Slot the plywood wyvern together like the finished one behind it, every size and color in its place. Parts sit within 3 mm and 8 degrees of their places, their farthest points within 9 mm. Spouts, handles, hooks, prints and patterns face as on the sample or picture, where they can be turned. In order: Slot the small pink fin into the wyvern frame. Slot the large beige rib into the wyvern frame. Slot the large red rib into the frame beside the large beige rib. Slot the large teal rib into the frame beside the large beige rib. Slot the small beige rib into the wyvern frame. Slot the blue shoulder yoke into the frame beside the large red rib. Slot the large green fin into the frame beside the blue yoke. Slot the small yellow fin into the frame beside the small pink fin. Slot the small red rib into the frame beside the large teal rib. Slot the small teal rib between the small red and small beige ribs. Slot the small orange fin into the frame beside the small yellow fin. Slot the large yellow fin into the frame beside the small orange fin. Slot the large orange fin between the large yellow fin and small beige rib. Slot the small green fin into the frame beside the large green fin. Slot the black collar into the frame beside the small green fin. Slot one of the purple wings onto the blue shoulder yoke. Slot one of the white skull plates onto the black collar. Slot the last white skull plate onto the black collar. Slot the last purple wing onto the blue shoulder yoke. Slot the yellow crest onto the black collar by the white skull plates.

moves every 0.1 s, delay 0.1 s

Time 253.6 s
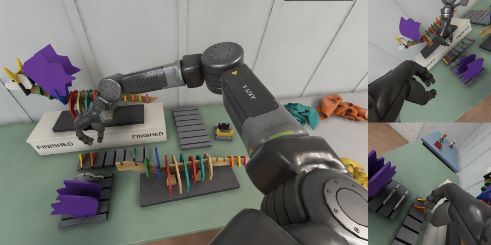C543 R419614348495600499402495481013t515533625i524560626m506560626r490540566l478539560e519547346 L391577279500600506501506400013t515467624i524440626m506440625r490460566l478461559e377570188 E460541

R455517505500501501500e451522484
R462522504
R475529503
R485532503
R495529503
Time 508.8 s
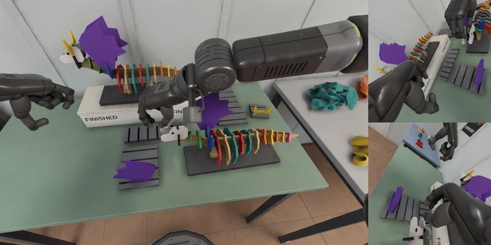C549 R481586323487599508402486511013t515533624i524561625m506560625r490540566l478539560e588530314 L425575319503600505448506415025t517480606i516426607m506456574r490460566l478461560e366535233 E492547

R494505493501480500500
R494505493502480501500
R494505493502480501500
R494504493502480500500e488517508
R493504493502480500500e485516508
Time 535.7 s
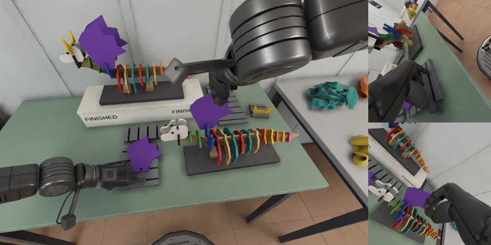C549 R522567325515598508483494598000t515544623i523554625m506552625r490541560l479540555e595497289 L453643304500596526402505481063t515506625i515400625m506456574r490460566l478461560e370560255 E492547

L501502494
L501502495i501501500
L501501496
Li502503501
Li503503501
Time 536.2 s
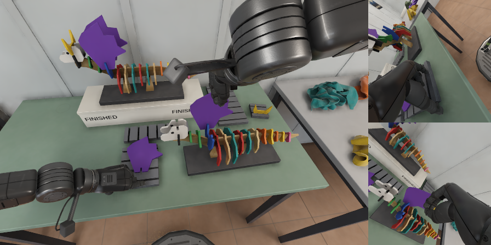C549 R522567325515598508483494598000t515544623i523554625m506552625r490541560l479540555e595497289 L453644302501596527402506480064t515506625i514399625m506456574r490460566l478461560e369562254 E492547

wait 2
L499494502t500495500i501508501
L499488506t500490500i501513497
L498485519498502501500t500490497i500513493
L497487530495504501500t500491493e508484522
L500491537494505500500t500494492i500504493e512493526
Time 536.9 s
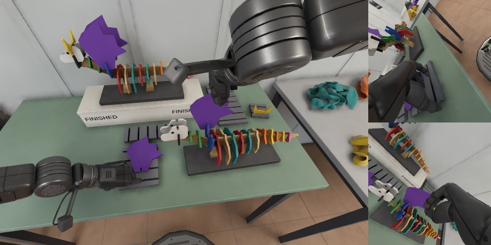C549 R522567325516598509483494598000t515544623i523554625m506552625r490541560l479540555e595497289 L452639307500597524402505482046t515496624i515414621m506456574r490460566l478461560e371556259 E492547

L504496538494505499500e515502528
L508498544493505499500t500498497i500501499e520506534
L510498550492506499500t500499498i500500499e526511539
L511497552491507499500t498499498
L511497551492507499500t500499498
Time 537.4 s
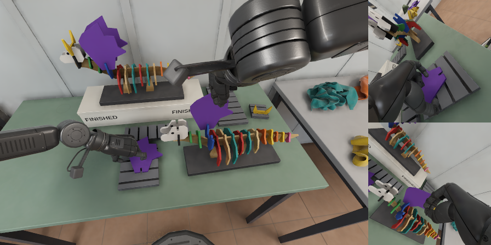C549 R522567325516598508483494598000t515544623i523554625m506552625r490541560l479540555e595497289 L455638330503599511400504492039t515490616i515417616m506456574r490460566l478461560e382560277 E492547

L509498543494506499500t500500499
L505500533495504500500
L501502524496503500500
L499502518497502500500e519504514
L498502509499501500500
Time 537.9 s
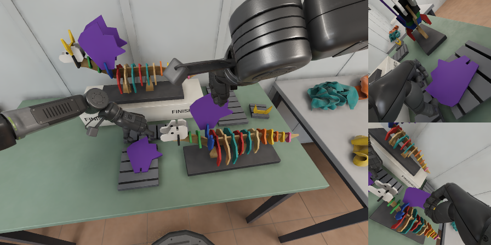C549 R522567325515598508483494598000t515544623i523554625m506552625r490541560l479540555e595497288 L458638348505600500400505500039t515490615i515417615m506456574r490460566l478461560e396566289 E492547

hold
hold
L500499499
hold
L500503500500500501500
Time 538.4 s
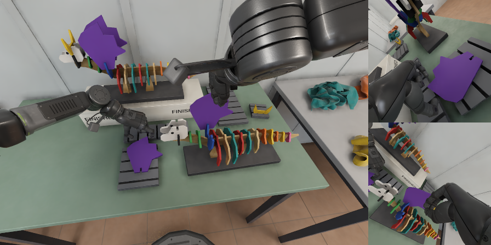C549 R522567325515598508483494598000t515544623i523554625m506552625r490541560l479540555e595497288 L458639350505600499400505501039t515490615i515417615m506456574r490460566l478461560e397566290 E492547

L501509500501500503500
L501513499501500504500
L501512499501500504500
L501507496
L501502492
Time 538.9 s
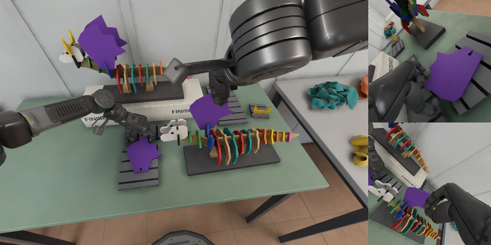C549 R522567325515598508483494598000t515544623i523554625m506552625r490541560l479540555e595497288 L458644349500600500400500501039t515490615i515417615m506456574r490460566l478461560e399568291 E492547

L501499488
L502499486
L502499485
L502499485e492494495
L502499484
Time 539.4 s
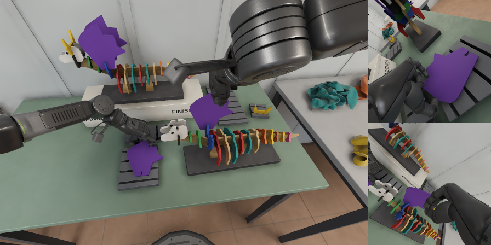C549 R522567325515598508483494598000t515544623i523554625m506552625r490541560l479540555e595497288 L459644343500600500400500501039t515490615i515417615m506456574r490460566l478461560e395566288 E492547

L502499484
L502499484
L502499485
L502499485
L502499485
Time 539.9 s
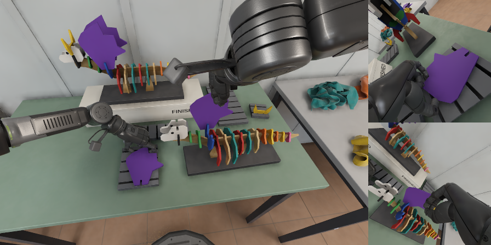C549 R522567325515598508483494598000t515544623i523554625m506552625r490541560l479540555e595497288 L460644335500600500400500501039t515490615i515417615m506456574r490460566l478461560e391565285 E492547

L502499485
L502499486
L501499490
L500499495
hold
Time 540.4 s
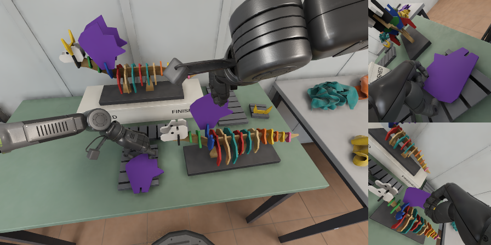C549 R522567325515598508483494598000t515544623i523554625m506552625r490541560l479540555e595497288 L460644330500600500400500501039t515490615i515417615m506456574r490460566l478461560e388564282 E492547

hold
R497496499499500500500t499500500m500501500r500500501l500500501 L501492498e500492501
R491495500497500500500t499495501i500502500m500503500r500500502l500500502 L501485495t500502503i500497504
R479502501494501499500t499491501i500505500m500507501r500500503l500499504 L502483487503498500500t501505508i500492510
R468513502491501499500t499489501i500506500m500507501r500501503l500499504 L502486476505496501500t500512509i500487509
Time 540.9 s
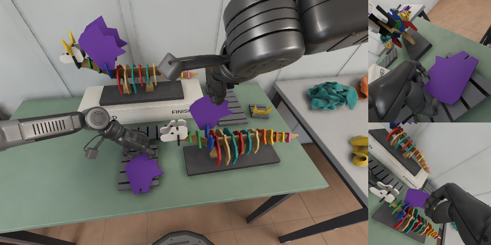C549 R518567325516599504484499599000t514540624i523556625m506555625r490541562l478540556e589496291 L461640328500600502400500500043t515492618i515413620m506456574r490460566l478461560e386560281 E492547

R459521503490500499500r500500502 L497490471506495500500t501512507i500488506
R456526503489500499500r500500502e452506527 L492496469507494500500
R457527503488501500500t501499500e452510525 L487499463509493500500t502505500
R459526503489501500500 L485498457510493500500t499502500
R460525502489501500500r500499501 L488498459509493500500
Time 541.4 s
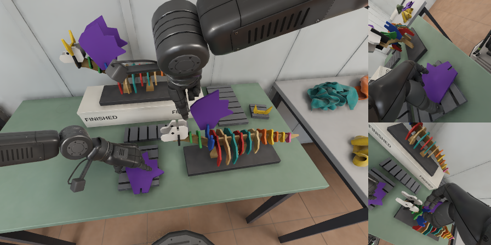C549 R496580326518597483485519597012t514533624i523560625m506560626r490541565l478539559e566500304 L456638310498599516401500488062t516505624i515400626m506456574r490460566l478461560e375553267 E492547

R458527502488500500500 L492499465507494500500e480511461
R457528503488500500500r500499501 L497503472506495500500e486519467
R458528504488501499500 L500506477505496500500
R459528504488501499500 L502507486
R459530504488501500500e460545514 L502507493501499501500
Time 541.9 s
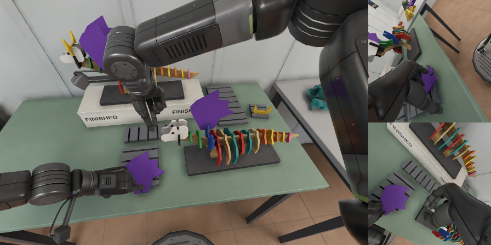C549 R473595328520590462487541590012t515533624i523560625m506560626r490540566l478539559e543516314 L455640297497597525402502480063t515506625i515401626m506456574r490460566l478461560e369560252 E492547

R464533504489501500500e467555514 L502504498
R471536503490501500500e474562512 L502502499
R482531502492501500500e482553507 L501501500
R493522500494500500500e490538504 L501502500
R499511500e497521502 L501502499
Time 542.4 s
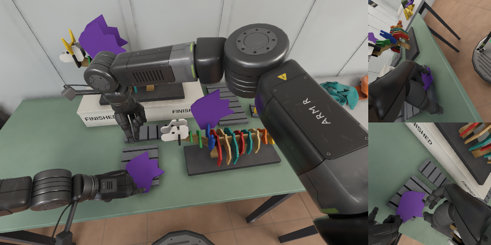C549 R460610328521582446488556582012t515533624i523560625m506560626r490540566l478539559e531542318 L455641296496597526402502480063t515506625i515400626m506456574r490460566l478461560e369561252 E492547

R501504499e500506500 L501503499
Re499501500 L501503499
L501503500i500501499
L501503500
L501502500
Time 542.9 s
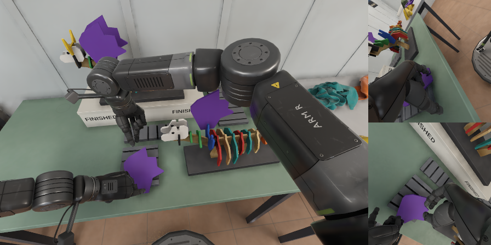C549 R460612328520582446488557581012t515533624i523560625m506560626r490540566l478539559e531545319 L455643296497597526402502480063t515506625i515401625m506456574r490460566l478461560e369562252 E492547

L501502500
L500502500
hold
hold
hold
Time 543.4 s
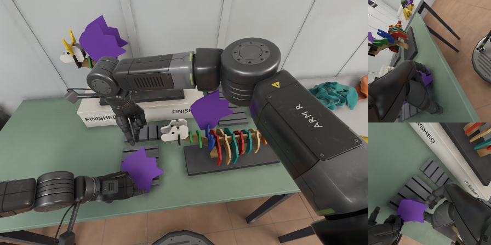C549 R460612328520582446488557582012t515533624i523560625m506560626r490540566l478539559e531545319 L455644297497597526402502480063t515506625i515400624m506456574r490460566l478461560e369563252 E492547

L501500499i499501501
hold
L501501500
L501501500
L501501500i500501501
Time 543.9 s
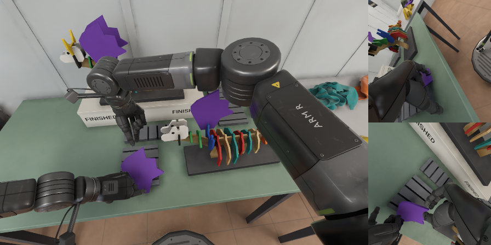C549 R460612328520582446488557582012t515533624i523560625m506560626r490540566l478539559e531544319 L455645296497597526402502480063t515506625i515400625m506456574r490460566l478461560e370563252 E492547

hold
L501501500
hold
hold
hold
R503505499499500500500e501509501 Li500502500
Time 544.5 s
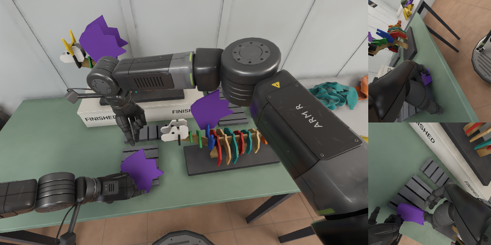C549 R460612328520582446488557582012t515533624i523560625m506560626r490540566l478539559e531545319 L455645296497597526402502480063t515506625i515401626m506456574r490460566l478461560e370563253 E492547

R505512498497500499500e501520502
R505516496496500499500e503524501
R504515494497500499500e500523501
R503511493e502518500
R503509492e503514500 Li499501500
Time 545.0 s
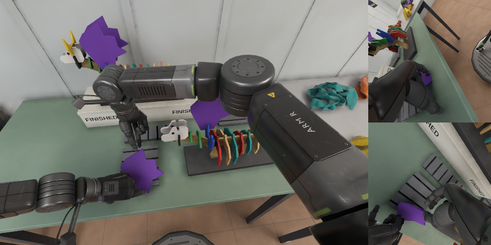C549 R461618326522579442489561579012t515533624i523560625m506560626r490540566l478539559e532555320 L455645296497597526402502480062t515506625i516401625m506456574r490460566l478461560e369563252 E492547

R502506493e502510500
R502507493e501511500
R502506493e500511500
R502504495e501510499
hold
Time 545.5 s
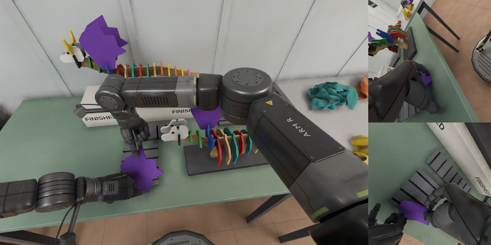C549 R462622323522579443489561579012t515533624i523560625m506560626r490540566l478539559e533561320 L455645296497597526402502480063t515506625i515401625m506456574r490460566l478461560e370563253 E492547

R501501499
Li498501500
R501499499
hold
hold
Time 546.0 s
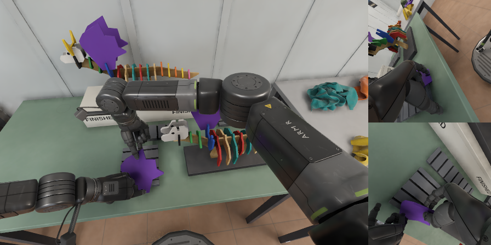C549 R462623323522579442489561579012t515533624i523560625m506560626r490540566l478539559e533562320 L455645297497597526402502480063t515506625i515401625m506456574r490460566l478461560e370564253 E492547

R501498499501500500500
Rt500504500i500495500m500494499 Li500501501
R501499499501500500500
R501499499m500495500
Rt500504500i500495500m500495500 Li501500500
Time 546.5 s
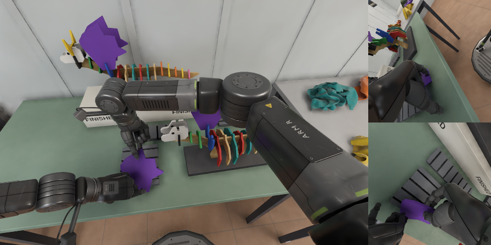C549 R462623322522579443489560579005t515536624i523556625m506556625r490540566l478539559e533561320 L455645297496597526402502480062t515506625i514401626m506456574r490460566l478461560e370564253 E492547

Rt500499500i500495500m500501500
Rt501500500i500497500m500499500
Rt501510497i499497498m500496498r500500499l501500499
Rt502520493i498494496m499491496r500500497l501500497 Li500497499
Rt503525490i498490495m499489494 Li500496498
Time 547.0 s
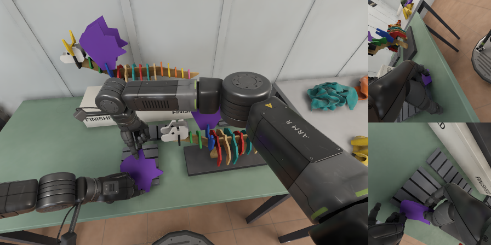C549 R462623322522580443489560579002t515537624i524554626m506554625r490540565l479539559e533561320 L455645297496597526402502480061t515506625i515404627m506456574r490460566l478461560e370564253 E492547

Rt503522490i498489495r500500497 Li500497499
Rt503522491i498488495m500488494r500500497l501501497
hold
R501498500r500500497
Rr500500497l500500498
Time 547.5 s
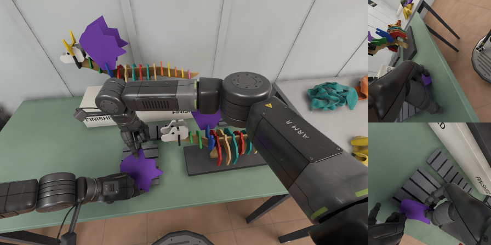C549 R462623322522580443489560579000t516538624i525553625m508554625r490540561l479540554e533561320 L455645297496597526402502480061t515506625i515405627m506456574r490460566l478461560e370564253 E492547

hold
hold
Ri496489496r499501498l500501498 L496494495
L489488490
L476480486
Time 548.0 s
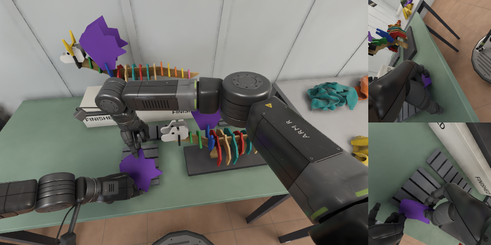C549 R462623322522579443489560579000t516538624i524554625m508554625r490540558l479540552e533561320 L453644295496597526402502480061t515506625i515405627m506456574r490460566l478461560e368561249 E492547

R501498498 L463475486e486481444
R502496495503500501500r500502499l500501500 L456471488e489487431
R502494492506500501500 L453471490
R503490488510500502500e506496502 L453471492
R504489484513500502500e504500501 L453472493
